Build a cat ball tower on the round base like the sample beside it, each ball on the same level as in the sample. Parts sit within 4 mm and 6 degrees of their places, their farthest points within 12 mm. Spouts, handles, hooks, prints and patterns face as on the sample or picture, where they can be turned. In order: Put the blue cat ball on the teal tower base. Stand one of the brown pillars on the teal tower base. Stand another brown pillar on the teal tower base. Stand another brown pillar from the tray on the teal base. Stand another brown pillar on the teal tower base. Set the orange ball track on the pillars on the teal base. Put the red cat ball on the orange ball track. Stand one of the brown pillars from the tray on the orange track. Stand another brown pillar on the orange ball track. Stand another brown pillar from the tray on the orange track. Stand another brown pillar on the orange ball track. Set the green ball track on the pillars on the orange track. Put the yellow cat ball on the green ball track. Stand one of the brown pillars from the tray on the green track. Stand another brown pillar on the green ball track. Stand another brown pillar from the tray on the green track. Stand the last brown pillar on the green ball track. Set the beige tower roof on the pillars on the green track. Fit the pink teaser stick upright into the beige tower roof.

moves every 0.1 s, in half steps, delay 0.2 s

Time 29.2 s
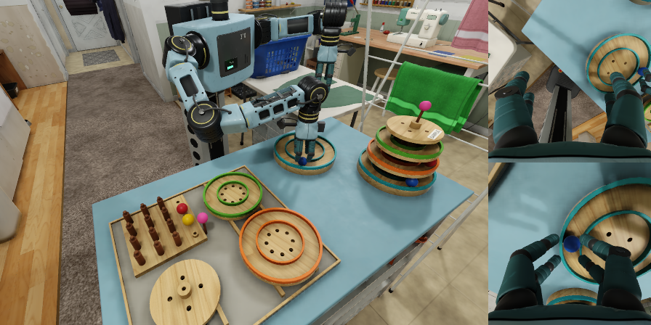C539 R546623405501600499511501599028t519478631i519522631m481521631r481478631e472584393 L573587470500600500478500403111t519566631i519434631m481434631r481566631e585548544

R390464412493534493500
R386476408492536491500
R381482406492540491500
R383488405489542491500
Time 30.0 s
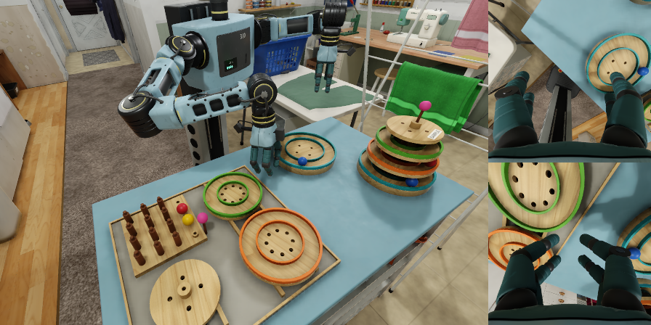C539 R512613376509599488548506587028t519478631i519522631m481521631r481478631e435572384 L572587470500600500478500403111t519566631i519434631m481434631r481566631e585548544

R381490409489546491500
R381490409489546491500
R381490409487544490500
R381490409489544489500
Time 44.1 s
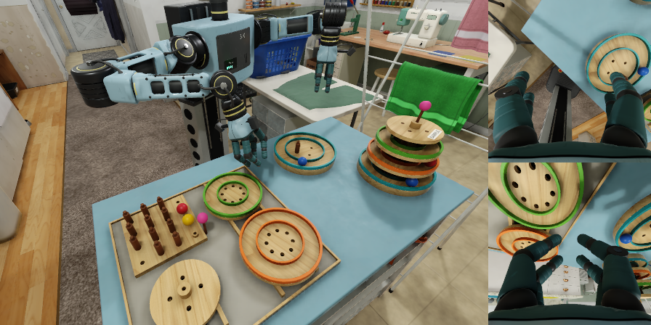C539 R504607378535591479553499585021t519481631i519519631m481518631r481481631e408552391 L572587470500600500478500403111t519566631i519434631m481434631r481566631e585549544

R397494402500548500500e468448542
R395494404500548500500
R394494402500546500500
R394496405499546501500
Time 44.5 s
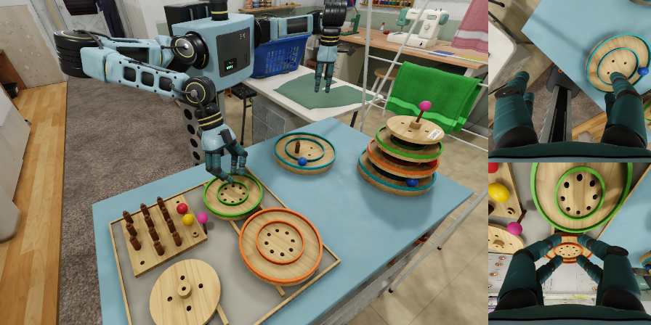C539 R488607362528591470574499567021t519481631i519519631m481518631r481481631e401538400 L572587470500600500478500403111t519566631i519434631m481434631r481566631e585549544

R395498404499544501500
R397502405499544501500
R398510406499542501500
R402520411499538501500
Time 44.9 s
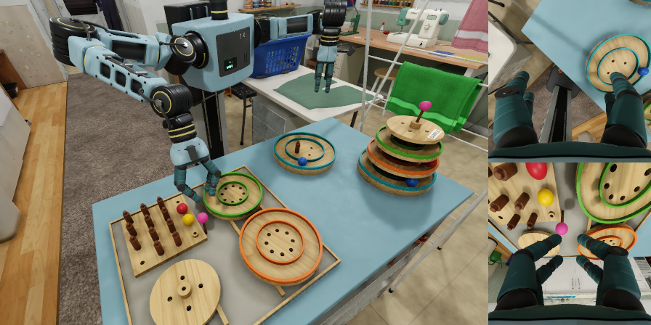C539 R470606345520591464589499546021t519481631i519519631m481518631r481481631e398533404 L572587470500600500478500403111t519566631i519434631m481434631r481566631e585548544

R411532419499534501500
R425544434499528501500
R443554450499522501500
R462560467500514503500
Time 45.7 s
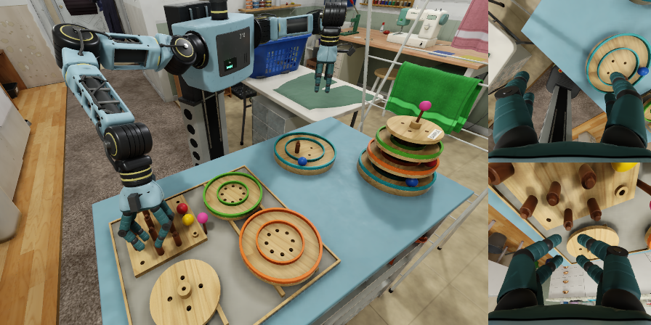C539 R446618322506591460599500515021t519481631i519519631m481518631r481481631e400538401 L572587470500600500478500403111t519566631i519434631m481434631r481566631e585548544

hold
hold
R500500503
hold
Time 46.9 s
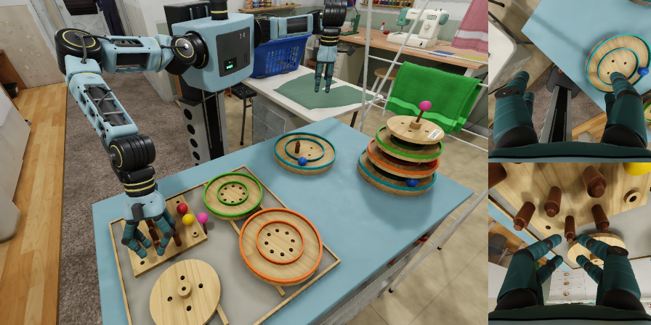C539 R446623322506591460599500515021t519481631i519519631m481518631r481481631e401540399 L572587470500600500478500403111t519566631i519434631m481434631r481566631e585548544

R499496504
Rt500505500i500495500m500496500r500504500
Rt500505500i500495500m500496500r500504500
R500498503t500501500i500499500m500499500r500501500
Rt500507497i500490496m500491496r500510496
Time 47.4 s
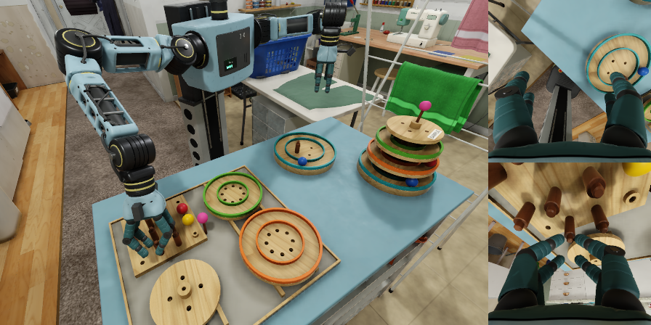C539 R446623322506591460599500515013t519486631i519515631m481515631r481485631e401539399 L572587470500600500478500403111t519566631i519434631m481434631r481566631e585548544

R500496503t500512494i500481491m500482492r500518492
R500484503t500513494i500480490m500481491r500519491
R501468504t500513494i500480490m500484492r500515492
R503444506499498499500m500486493r500513493
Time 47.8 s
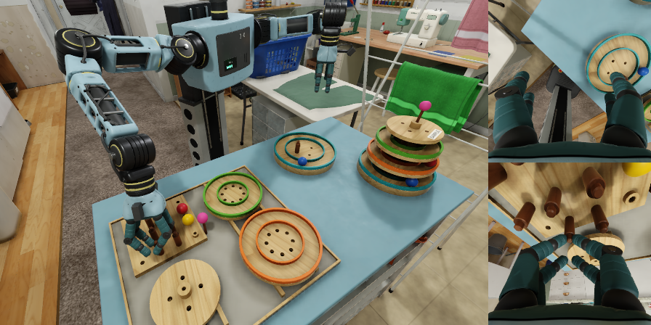C539 R446623322506591460599500515005t519490630i519510630m481507628r481493628e401539399 L572587470500600500478500403111t519566631i519434631m481434631r481566631e585548544

R507422510499496499500t500512495m500487494
R517402520500488500500i500482491m500488494r500512494
R531390534500480500500
R549392553500474500500t500511496i500483492m500489495r500511495
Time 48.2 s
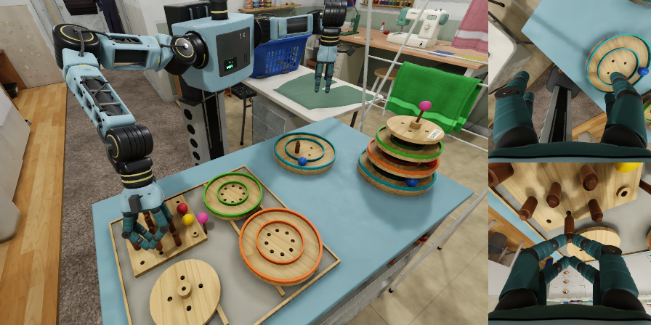C539 R446616323507591460599500516004t519490630i519510630m481505628r481494628e400537401 L572587470500600500478500403111t519566631i519434631m481434631r481566631e585548544

R565404570500470500500t500510496m500490495
R582426585500468500500i500484493r500510496
R592448595500466500500t500509496i500486493m500492496r500509496
R597468601501464499500t500508497i500487494m500493497r500507497
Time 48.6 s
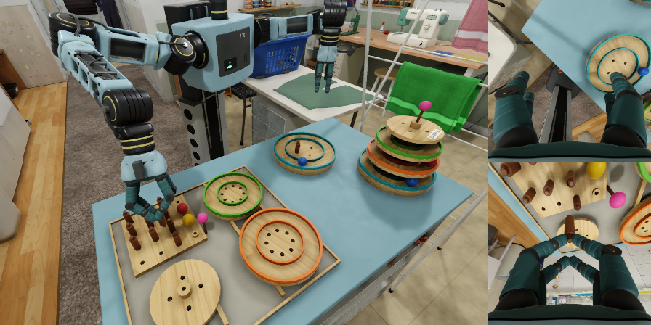C539 R453599329511591460596500528004t519490630i519510630m481505628r481494628e397531407 L572587470500600500478500403111t519566631i519434631m481434631r481566631e585548544

R600482603501462499500t500507497i500488495m500494497r500506497
R600492606501460499500m500495497
R601500608501460499500t500506498i500489496m500495498r500505498
R601502608501458499500i500490496m500496498
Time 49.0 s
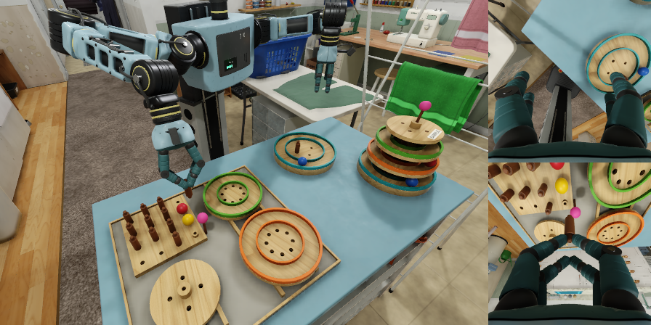C539 R468592345519591463589500546004t519490630i519510630m481506628r481494628e396530408 L572587470500600500478500403111t519566631i519434631m481434631r481566631e585548544

R603504609501458499500r500504498
R601504608500458500500
R601504608500458500500t500505498i500491497m500497499r500503499
R601504608501458499500i500492497m500498499r500502499
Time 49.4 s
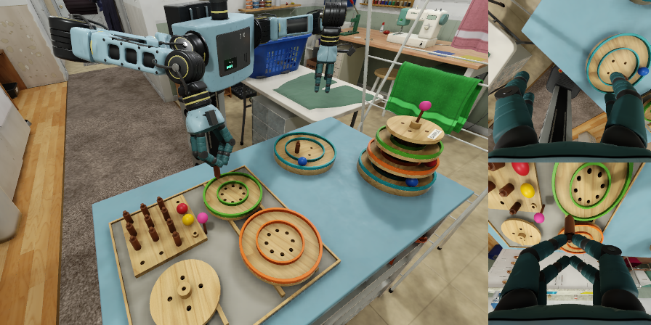C539 R485592362526591468576500564005t519490631i519510630m481506628r481494628e398533404 L572587470500600500478500403111t519566631i519434631m481434631r481566631e585548544

R601504608501458499500
R600504606501458499500t500504498i500493497r500502499e607660430
R600504606501458499500m500498499r500501499e632658444
R600502606500460497500m500499500
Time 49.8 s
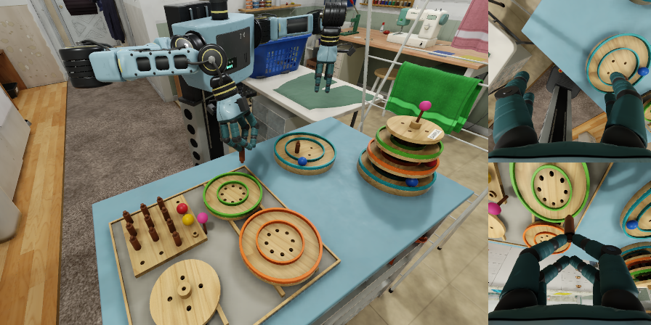C539 R502593379532591476559501581005t519490631i519511631m481507629r481493629e407548392 L572587470500600500478500403111t519566631i519434631m481434631r481566631e585548544

R600502609499460499500t500505498i500492496m500497499r500503499
R600502609499460499500t500506498i500490496m500495498r500505498
R599502611500460500500t500507497i500489495m500494497r500506497
R597506609500462500500m500494497r500506497
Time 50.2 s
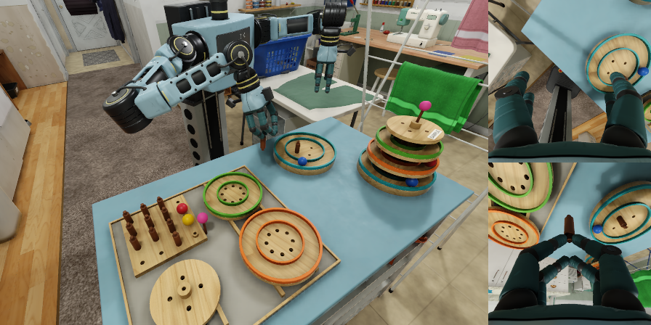C539 R518594396537591484540500592005t519489630i519510631m481507629r481493628e429571385 L572587470500600500478500403111t519566631i519434631m481434631r481566631e585548544

R596510608501464499500t500508497i500488495
R594518606501466499500r500506498
R592528603500466497500
R585540593500468497500
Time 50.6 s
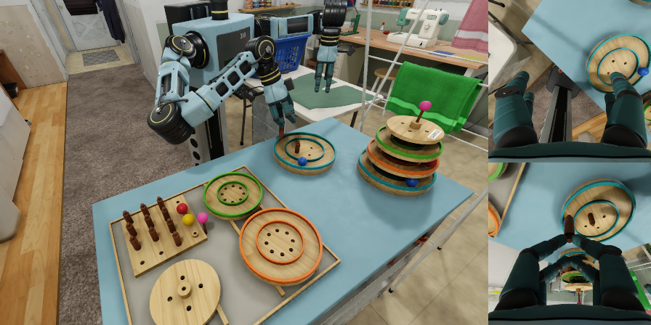C539 R534595414539592492519501598004t519490630i519510630m481506628r481494628e453580386 L573587470500600500478500403111t519566631i519434631m481434631r481566631e585548544

R575552583500472497500
R557560565501478499500
R540566547501482499500t500506498i500489496m500496498r500505498
R524564530501488499500i500490496r500504498
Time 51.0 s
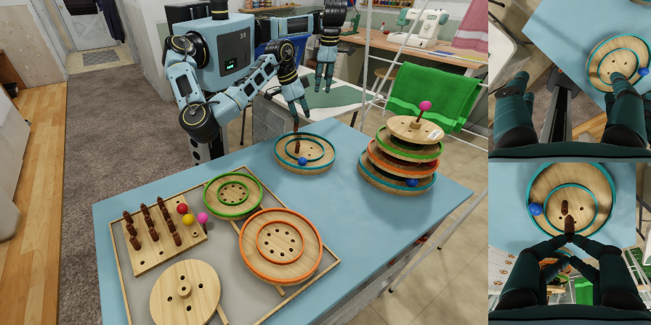C539 R549601430540592499501501600004t519490630i519510630m481506628r481494629e469583392 L573587470500600500478500403111t519566631i519434631m481434631r481566631e585548544

R512558516m500496499
R504546507t500505498i500491496m500497499r500503499
R501532501i500492496r500502499
R499518501i500493497m500498499
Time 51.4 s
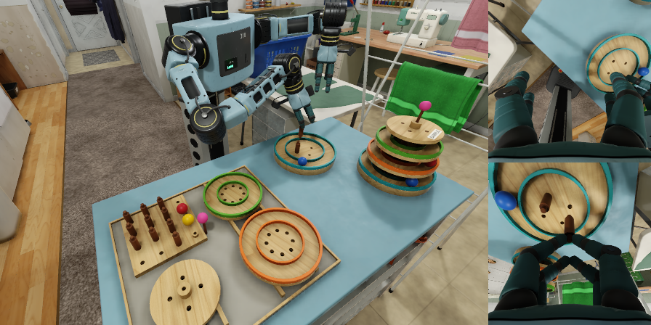C539 R554611436540592503493500600005t519490631i519510631m481506628r481494629e472587395 L573587470500600500478500403111t519566631i519434631m481434631r481566631e585548544

Rt500504498r500501499
hold
hold
Rt500506498i500491496m500496498r500504498
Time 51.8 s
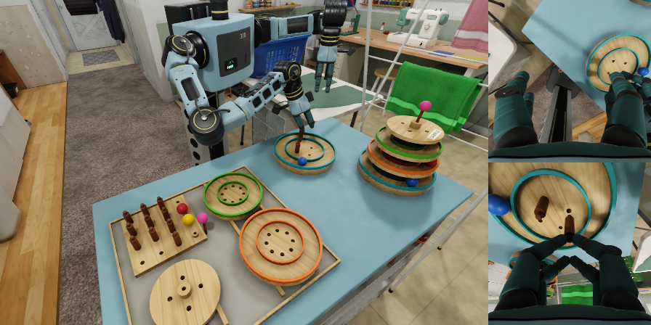C539 R555616437541591503493500600005t519490630i519511631m481507629r481493629e471589396 L573587470500600500478500403111t519566631i519434631m481434631r481566631e585548544

Rt500507497i500488495m500494497r500506497
R497500500t500508497m500493497r500507497
R496500499
Ri500487494
hold
Ri500488495m500494498
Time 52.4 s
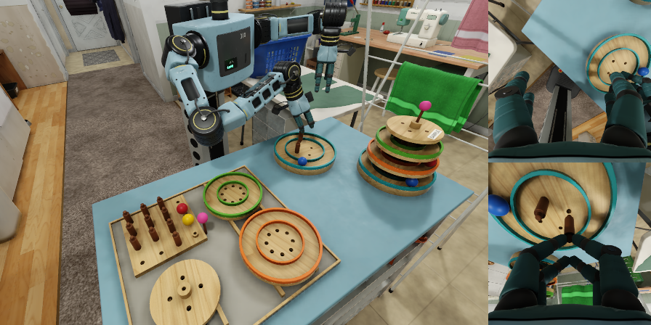C539 R555616436541591503493500600004t519490630i519510630m481506628r481494628e471589396 L573587470500600500478500403111t519566631i519434631m481434631r481566631e585548544

Rt500507498m500495498r500506498
Ri500489495
R500500500t500506498m500496498r500505498
R499508501t500505498i500491497m500497499r500503499
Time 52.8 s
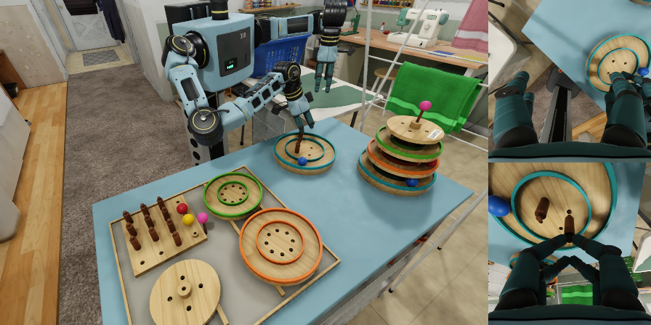C539 R554616436541591503493500600004t519490631i519510630m481506629r481494629e471589396 L573587470500600500478500403111t519566631i519434631m481434631r481566631e585548544

R499516501t500504498i500493497m500499499r500502499
R497522500t500503499i500494498m500500499r500501500
R497522500i500495498m500501500r500499500
R500522500
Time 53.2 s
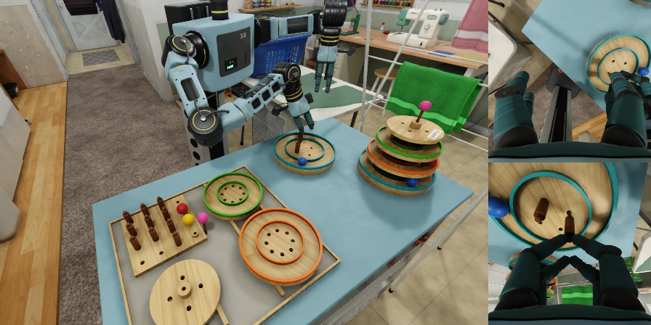C539 R555617436541591503493500600005t519490631i519511631m481507629r481493629e471589396 L573587470500600500478500403111t519566631i519434631m481434631r481566631e585548544

R503522500i500494498m500499500r500501500
R503522500
R503528500
R503528500
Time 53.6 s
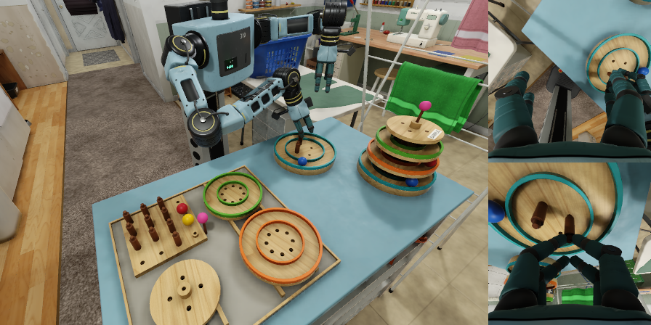C539 R555621436541591503493500600005t519489631i519510631m481508629r481493629e470590396 L573587470500600500478500403111t519566631i519434631m481434631r481566631e585548544

R503528500
R501526499t500504498i500494498m500498499r500501499
R500524500t500505498i500493498m500497499r500502499
hold
